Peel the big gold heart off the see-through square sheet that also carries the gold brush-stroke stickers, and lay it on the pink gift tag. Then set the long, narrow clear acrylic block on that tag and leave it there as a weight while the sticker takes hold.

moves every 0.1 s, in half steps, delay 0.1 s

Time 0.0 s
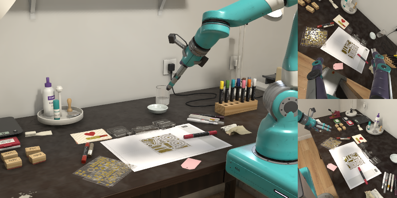C517 R522565530462573557542459581105t500437622i510562623m490562623e606501495

hold
R500504500
R500514500e500514500
R500528500e500530500
R500540500e500542500
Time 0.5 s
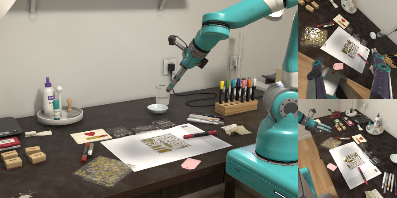C517 R522569530462573557542459581105t500437622i510562623m490562623e606504495

R500550500e498542501
R500552500e496542500
R500546500e498542501
R500544500e500542500
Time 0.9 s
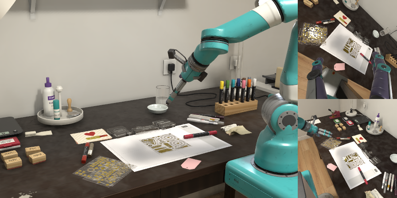C517 R522578530462573557542459581105t500437622i510562623m490562623e605513495

R500542500e500542500
R500542500e500542500
R500540500e500542500
R500542500e500542500
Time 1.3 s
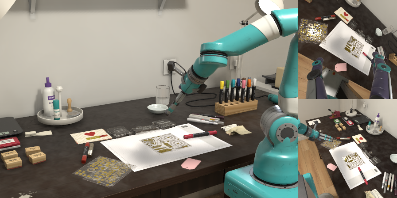C517 R522588530462573557542459581105t500437622i510562623m490562623e605522495

R500540500e500542500
R500540500e500542500
R500540500e500542500
R500534500e504542499
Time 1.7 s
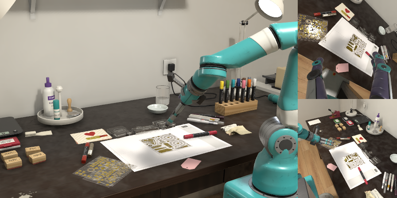C517 R522597530462573557542459581105t500437622i510562623m490562623e605531495

R500520500e506536500
hold
hold
hold
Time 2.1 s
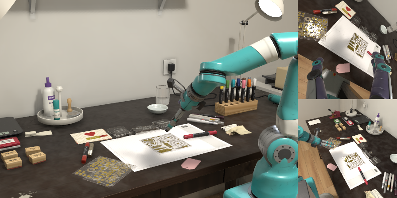C517 R522598530462573557542459581105t500437622i510562623m490562623e606535495

hold
hold
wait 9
R492508512494504502500t500506500i500494500m500494500
R483518528489508504500t500512500i500488500m500488500
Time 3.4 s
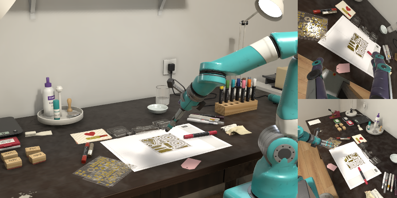C517 R522599531462574556543460581105t500438622i510561623m490561623e605535494

R474528544481512507500
R469534554478516508500t500510499i500490499m500490499
R466540562474518510500t500507499i500490498m500490498
R463540565472520511500t500506500i500489495m500489495
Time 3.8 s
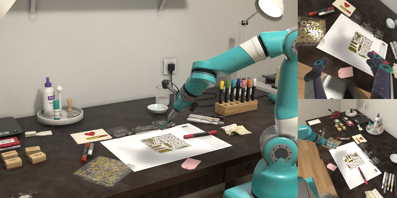C517 R516605540464579549552473581084t500450622i510549623m490549623e593534496

R463540567472520511500t500505500i500488491m500488491
R464540569474520510500t500506497i500487487m500487487
R465542573477520507500t500507494i500496494m500496494
R468544574480520503500t500508491i500496494m500496494
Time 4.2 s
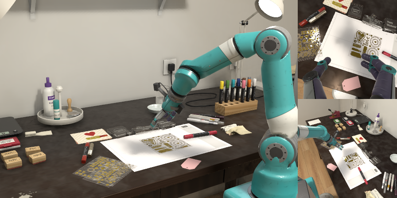C517 R509614554465586537564493576060t500457621i510532613m490532613e578537505

R468546580483522496500t500506492
R468548585487522488500t500504495
R469548587489522483500t500503497
R472546583490520485500t500503497
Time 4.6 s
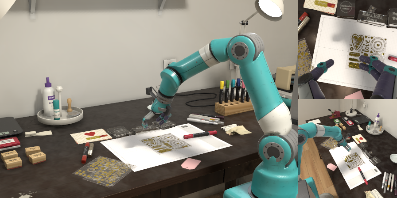C517 R501625573477592531577497564050t500465612i510530609m490530609e563546519

R477538569491516488500t500504497
R483528551495512491500t500502501i500498499m500498499
R492516529498508494500t500500501i500500499m500500499
Rt500501498i500501500m500501500
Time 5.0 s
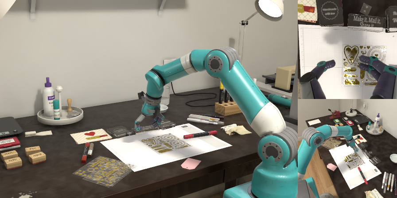C517 R498631584487595528582495557047t500468611i510529609m490529609e554556529

Rt500501497i500501500m500501500
hold
hold
hold
R503518503497500497500i500499500m500499500
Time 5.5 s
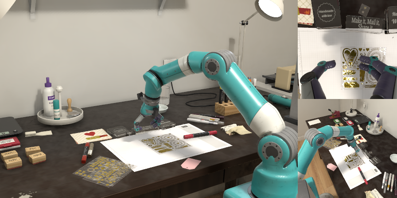C517 R498631584487595528582495557046t500469608i510530609m490530609e554556529

R508536505492500497500
R511550507488500496500
R513552506487502494500
R510542505
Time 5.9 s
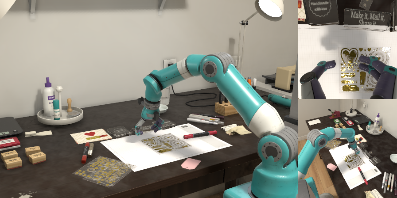C517 R500640585490597521582496557046t500469608i510530609m490530609e552561533

R505530502497500497500
R503520501
R500518500
hold
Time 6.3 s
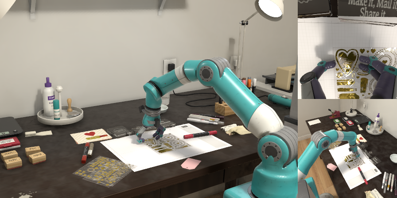C517 R501645585492598519582496557046t500469608i510530609m490530609e551563534

Rt500501501
Rt500504500i500498500m500498500
Rt500506500i500496500m500496500
Rt500507499i500495499m500495500
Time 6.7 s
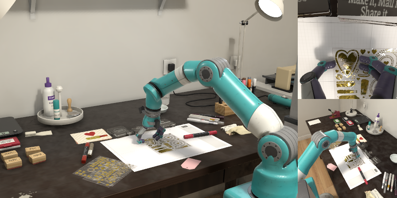C517 R501645585492598520582496557044t500470607i510529609m490530608e551563534

Rt500506499i500495499m500495500
R500506500501500497500t500505499m500495500
Ri500497500m500495500
Rt500503500
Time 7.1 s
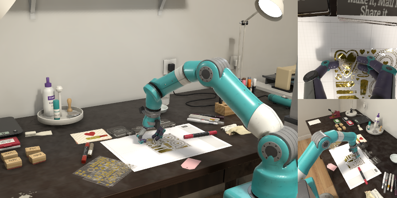C517 R501646585493598520582495557034t500477606i510524608m490526608e550564534

R500504500t500503500i500498499m500495500
Rt500503500i500498499
Rt500503500i500497499m500495500
Rt500503500
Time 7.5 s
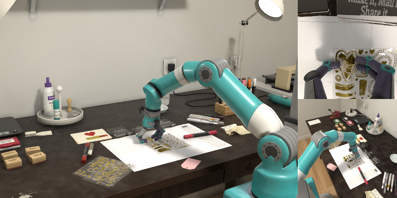C517 R501646585493598520582494557027t500480606i510521607m490523607e550564534

Rt500503500i500497500m500496500
Rm500496500
Ri500499501
Rt500499501i500501501m500499501
Rt500497502i500502502m500501502
hold
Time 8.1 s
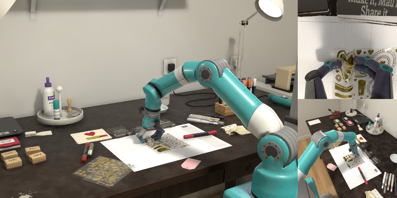C517 R501646585493598520582494557024t500481606i510520608m490521607e550564534

Rt500498502
Rm500500501
Rt500500501
Rt500502500i500498499m500498500
Ri500497499m500497500
R500504500501500497500t500504499i500496498m500496500
Rt500504499i500496499m500495500
Rt500504499
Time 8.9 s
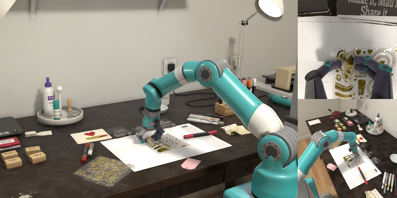C517 R501646585493598520582494557022t500482606i510518608m490519608e550564534

Rt500503500m500496500
hold
Rt500501501m500498501
Rt500500501
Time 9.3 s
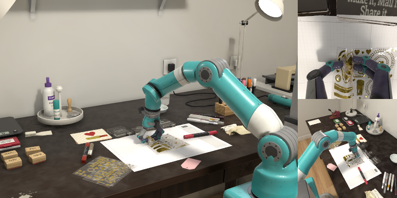C517 R501646586494598521582493557017t500485606i510516608m490517608e550564534

Rt500499501i500500501m500499501
Rt500498501i500501501m500500501
Rt500496501i500502501m500501501
R497502499499500503500t500495502i500503501m500502502
Rt500489502i500509500m500508501
R500504500499500503500t500495501i500503500m500503501
R500504500499500503500t500487502i500510500m500512501
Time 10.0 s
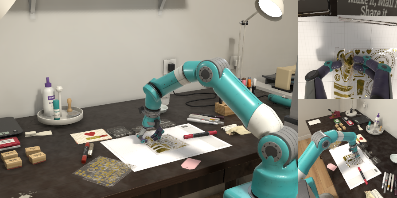C517 R501645585492598520582495557029t500478607i510522609m490521608e551563534

Rt500487501m500512501
Rt500486501i500507500m500514501
Rt500489501m500511501
Rt500492501m500508501
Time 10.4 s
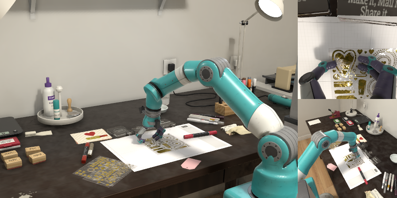C517 R501645585491598520582496557048t500467607i510529609m490531608e551563534

Rt500495503i500499500m500504501
Rt500503503i500497500m500496501
Rt500507502i500495499m500493500
Rm500492499
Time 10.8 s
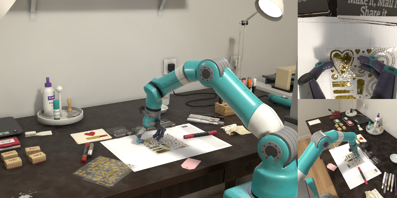C517 R501645585491598520582496557047t500467608i510527609m490531609e551563534

R501500502t500505500m500495499
R500494500t500504499i500498500m500496500
R493490494501498497500t500498500i500505501m500503501
R485490489501496497500
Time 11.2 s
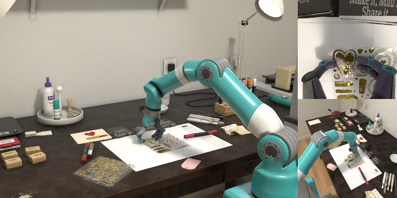C517 R501644585492598520582496557039t500472608i510525608m490526608e551563534

R486494490
Rt500499500
hold
hold
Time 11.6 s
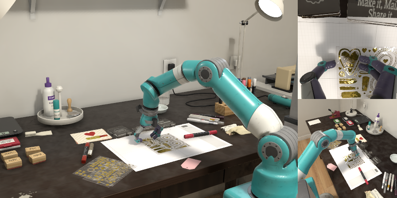C517 R499643584492598520581495558046t500469608i510530609m490530609e550563533

R503504503
R508506505
R508508503500502500500
R503510501
R500510500
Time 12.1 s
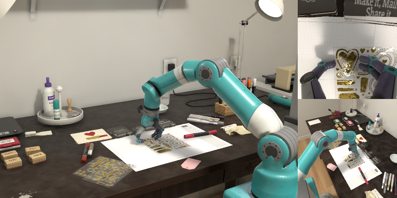C517 R500645584492598520582495557046t500469608i510530609m490530609e550563534

R498508501
hold
Rt500502501i500498500m500497501
Rt500503500m500498500
R500508500501500497500t500506500i500496499m500496500
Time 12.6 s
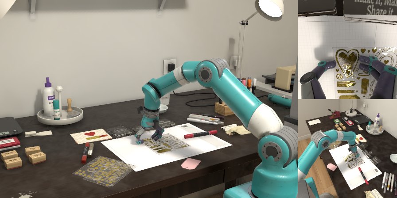C517 R500645584492598520582495557044t500470607i510529609m490530609e550564534

Rt500507499i500495499m500494499
R500508500501500497500
Rt500505500
R501506502501500497500t500504500i500497499m500496500
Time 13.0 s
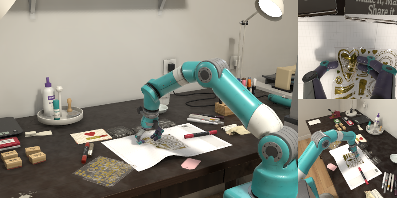C517 R500646584493598520582494557035t500475606i510524608m490526608e549564534

R501506502t500504500
Rm500497500
Rt500504501i500498500m500497500
Ri500497500m500496500
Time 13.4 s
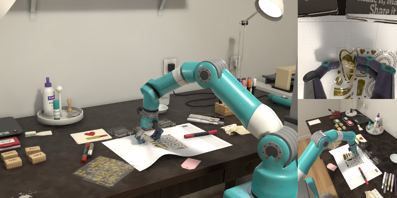C517 R500646584494598521582493557031t500478606i510523608m490524607e549564534

Rt500504500
Ri500497500m500497500
Rt500504500m500497500
Rt500502501i500499500m500499500
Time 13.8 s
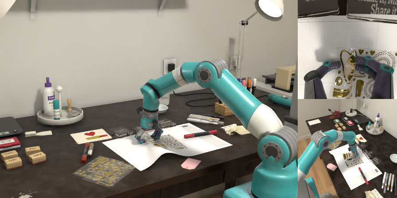C517 R500646584494598521582493557026t500480606i510520608m490521607e549564534

Rt500500502i500500501m500500501
Rt500497503i500502502m500502502
Ri500502501m500501502
Rt500498502i500501501
hold
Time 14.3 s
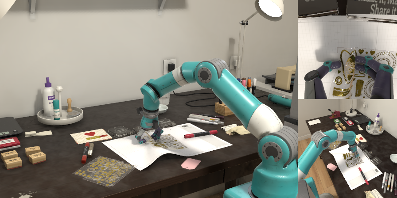C517 R500646584494598521582493557027t500480606i510522609m490522608e549564534

hold
R500506500
R500504500500500500500t500497502i500501500m500501501
R501502502499500503500t500494502i500503500m500504501
Rt500494502
R500502500t500490502i500506500m500507501
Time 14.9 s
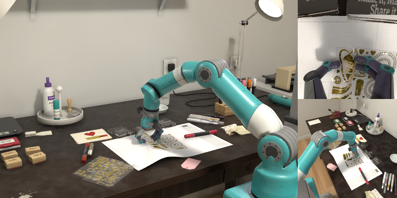C517 R500645585493598520582494557032t500477607i510524609m490524608e550564534

Rt500491502m500507501
Rt500491502m500507501
R500500500t500492501
R498494501
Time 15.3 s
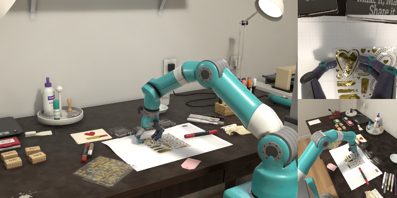C517 R500645585493598520582494557045t500470608i510528609m490531609e550563534

R498484501m500500499
R499468498503500503500t500498502i500499500m500499500
R500456504509498507500t500502501i500498500m500498500
R495456532514498510500t500501505i500501504m500501504
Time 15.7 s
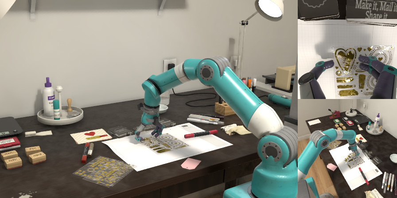C517 R500638586489596524581495558048t500466610i510528609m490530609e552560532

R490466564517498511500t500496511i500505509m500504509
R484482587519500510500t500490512i500511512m500509512
R482494599519500510500t500492508i500513510m500510510
R481502603517498511500
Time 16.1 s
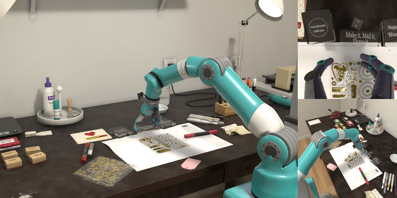C517 R496634604482592536582493557068t500458622i510540622m490541622e552565537

R482504601517498511500t500498501
R485504585516500509500t500499500m500501501
R487504563512500508500
R494502534
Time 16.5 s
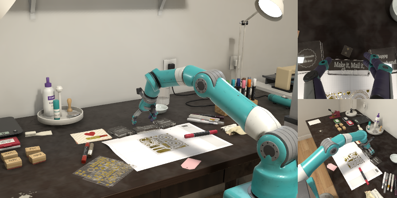C517 R493635619477587543582493557072t500457622i510543623m490543623e550578546

hold
R499500503503500501500
hold
hold
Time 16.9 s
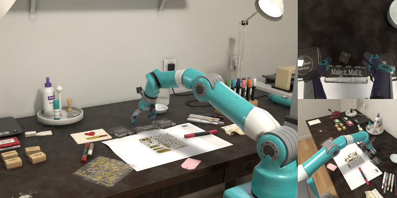C517 R493635621476586544582493557072t500457622i510543623m490543623e550579547

R499516498
R501530497500498500500
R505532490499498498500
R512522481
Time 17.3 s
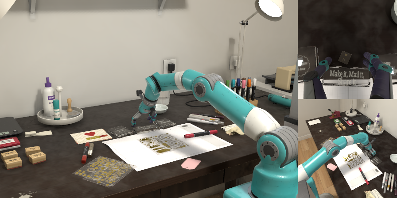C517 R493640620476587544581493558072t500457622i510543623m490543623e550579546

R515510471497500499500
R518502468496500500500
R518500468495500498500
R515498473
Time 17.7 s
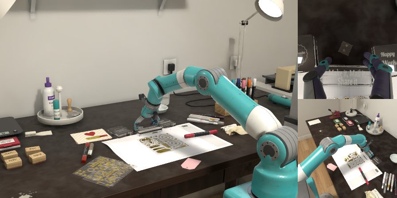C517 R497641614477588542581494558072t500457622i510543623m490543623e552571543

R509488484495502498500
R505478492491506499500
R511478483487510500500
R520480469487512500500
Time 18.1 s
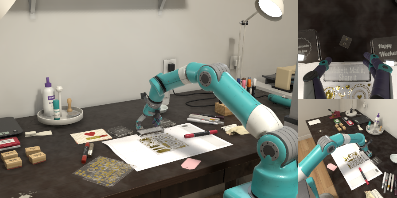C517 R499638610479590538583496555072t500457622i510543623m490543623e553568542

R523484466487510499500
R520490469489508500500
R511498483493506498500
R504498494
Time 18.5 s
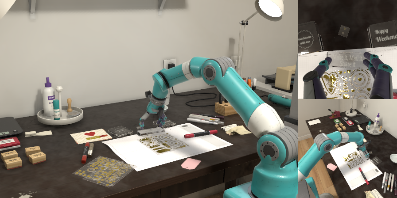C517 R503635604481593533587500550072t500457622i510543623m490543623e555563539

hold
R500500500
Rt500499500
Rt500491500i500508500m500508500
Rt500474495i500526496m500524496
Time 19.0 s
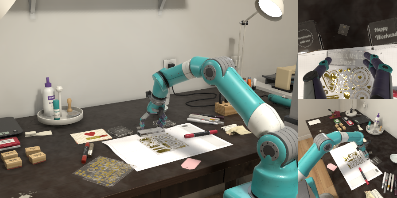C517 R503635604482593532587500550079t500452622i510546623m490546623e555563539

Rt500459485i500540487m500542485
Rt500461481i500539482m500541480
Rt500473480i500529480
Rt500486487m500514488
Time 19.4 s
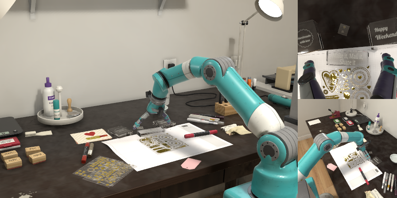C517 R503635604482593532587500550105t500411604i510589606m490589605e555563539

Rm500506494
hold
Rt500501501i500496504m500496503
R499504498500506500500t500512510i500488510m500488510
R501510497501510502500i500488509m500487510
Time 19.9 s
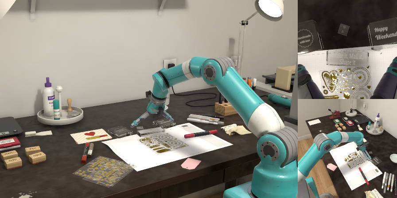C517 R503636604482593532587500549105t500408601i510591604m490590605e555563539

R501514497500512500500m500487509
R501516497500510500500t500499498m500488508
R499520498500506500500i500492505m500489508
R500520500t500505503i500488509m500495504
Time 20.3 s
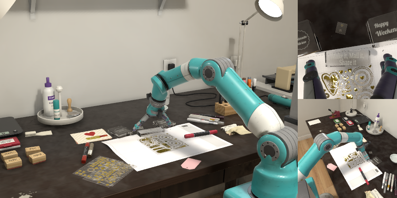C517 R503639604484593534590500543105t500420612i510580612m490575616e554564539

R500514500t500512508i500489508m500495503
Rt500504503i500499500
Rt500509505i500495501m500490504
Rt500504503i500493504m500495503
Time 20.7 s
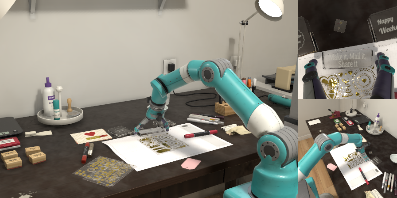C517 R503641604484593534591500542105t500427616i510571618m490569620e554565539

Rt500504503i500497503
Rt500503502i500498502m500496502
Rt500505503i500495502m500502499
Rt500505503i500492502
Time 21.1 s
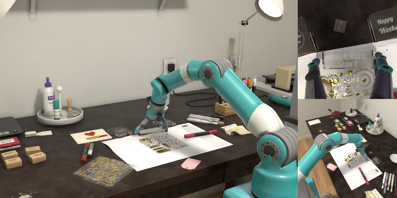C517 R503641604484593534591500542105t500431619i510567621m490564622e554565539

Rt500505503i500494502
Rt500505501i500495501
Rt500503501i500497501m500498501
Rt500509503i500491503m500492503
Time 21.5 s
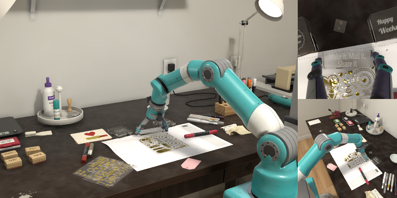C517 R503641604484593534591500542105t500436622i510561623m490567621e554565539

Rt500516505i500485504m500486505
Rt500518505i500483504m500486504
Rt500521505i500480503m500486504
hold
Rm500488504
Ri500480504
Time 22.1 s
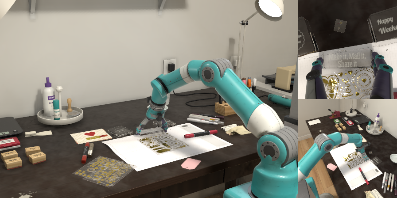C517 R503641604484593534591500542105t500438622i510560623m490561623e554565539

R500498500
R500480500
R502462495
R511456466500496500500
